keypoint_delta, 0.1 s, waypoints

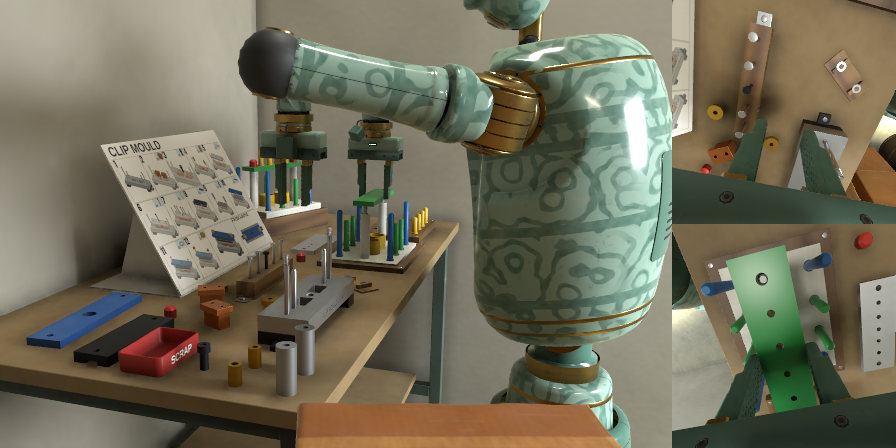R 85 235 1472, 0 100 0, -95 0 31, 43. L -75 208 1228, 0 100 0, 95 1 -31, 34. Base. Camera 1198, 0 20 98, 100 -1 0

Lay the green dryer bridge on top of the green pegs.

R499519501491500502510500496 L500500501 B500500500
